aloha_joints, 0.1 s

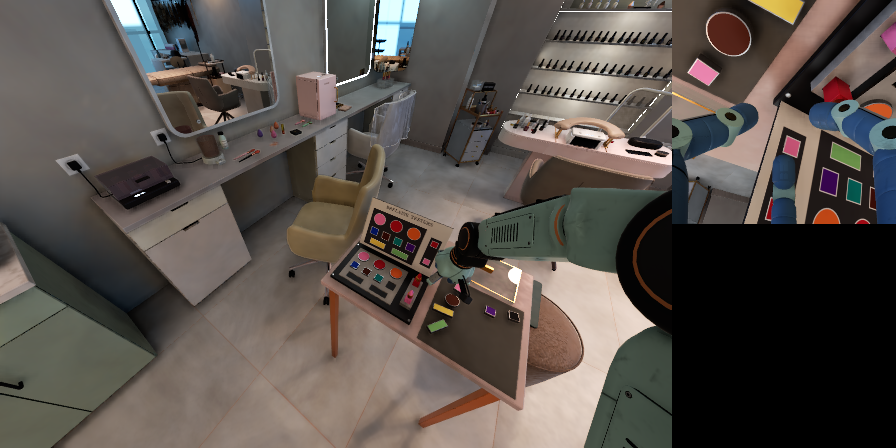R joints -6 22 112 -2 21 -70, 516 51 108, 31 3 -95, 21 97 10, 42, tips 0 -29 146, 25 14 147, -25 15 146. Torso joints 287. Base. Camera 50 236 689, 69 22 -69, 31 -95 0
[-0.097, 0.378, 1.950, -0.031, 0.372, -1.224, 0.30, 0.000, -0.029, 0.146, 0.025, 0.014, 0.147, -0.025, 0.015, 0.146, 0.287, 0.000, 0.000, 0.000]

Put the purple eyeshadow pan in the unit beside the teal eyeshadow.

[-0.001, 0.408, 1.933, -0.002, 0.400, -1.405, 0.30, 0.000, -0.029, 0.146, 0.025, 0.014, 0.146, -0.025, 0.015, 0.146, 0.287, 0.000, 0.000, 0.000]
